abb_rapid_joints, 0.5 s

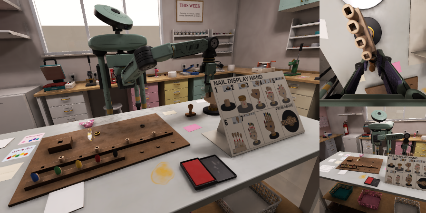R joints -6 114 -85 85 -67 96 15, 562 428 163, 0 1 -100, 98 -21 0, 22. Torso joints 610. Base. Camera 1282 -126 378, -89 31 -34, 34 94 -6
MoveAbsJ [-5.9,113.7,-85.2,85.1,-66.9,96.0,15.1], vmax, fine, tool0;
g_MoveTo 21.7;
Set_torso [609.9];
Set_base [0.0,0.0,0.0];

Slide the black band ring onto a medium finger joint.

MoveAbsJ [-5.7,113.2,-85.7,85.8,-67.3,95.2,15.4], vmax, fine, tool0;
g_MoveTo 0.4;
